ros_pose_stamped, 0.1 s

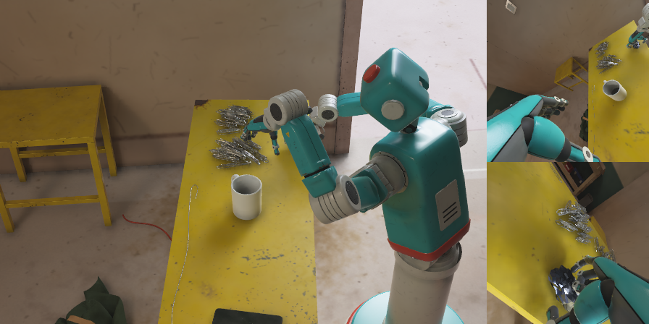R 514 -62 522, 0 0 -100, 79 61 0, 32, tips 10 2 72, 10 60 73, 4 29 49, -7 27 44, -14 26 39. L 259 318 897, 0 0 -100, -100 0 0, 63, tips 10 8 81, 14 -69 82, 3 -70 83, -8 -70 80, -19 -69 68. Camera -598 1127 1857, 57 -50 -65, -67 -74 -2
right_pose: {position: {x: 0.5137, y: -0.0618, z: 0.5221}, orientation: {x: 0.440, y: 0.898, z: -0.001, w: 0.003}}
right_gripper: {position: 0.0319}
right_thumb: {thumb_x: 0.0102, thumb_y: 0.0024, thumb_z: 0.0723}
right_index: {index_x: 0.0102, index_y: 0.0597, index_z: 0.0727}
right_middle: {middle_x: 0.0042, middle_y: 0.0287, middle_z: 0.0495}
right_ring: {ring_x: -0.0070, ring_y: 0.0267, ring_z: 0.0436}
right_little: {little_x: -0.0143, little_y: 0.0261, little_z: 0.0389}
left_pose: {position: {x: 0.2592, y: 0.3175, z: 0.8974}, orientation: {x: 0.707, y: -0.707, z: 0.000, w: 0.002}}
left_gripper: {position: 0.0634}
left_thumb: {thumb_x: 0.0099, thumb_y: 0.0076, thumb_z: 0.0813}
left_index: {index_x: 0.0139, index_y: -0.0694, index_z: 0.0821}
left_middle: {middle_x: 0.0026, middle_y: -0.0698, middle_z: 0.0827}
left_ring: {ring_x: -0.0083, ring_y: -0.0702, ring_z: 0.0802}
left_little: {little_x: -0.0186, little_y: -0.0687, little_z: 0.0676}

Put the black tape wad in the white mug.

right_pose: {position: {x: 0.5139, y: -0.0619, z: 0.5206}, orientation: {x: 0.440, y: 0.898, z: -0.001, w: 0.003}}
right_gripper: {position: 0.0320}
right_thumb: {thumb_x: 0.0096, thumb_y: 0.0021, thumb_z: 0.0721}
right_index: {index_x: 0.0102, index_y: 0.0602, index_z: 0.0728}
right_middle: {middle_x: 0.0037, middle_y: 0.0287, middle_z: 0.0493}
right_ring: {ring_x: -0.0071, ring_y: 0.0268, ring_z: 0.0438}
right_little: {little_x: -0.0141, little_y: 0.0261, little_z: 0.0387}
left_pose: {position: {x: 0.2591, y: 0.3176, z: 0.8974}, orientation: {x: 0.707, y: -0.707, z: 0.000, w: 0.001}}
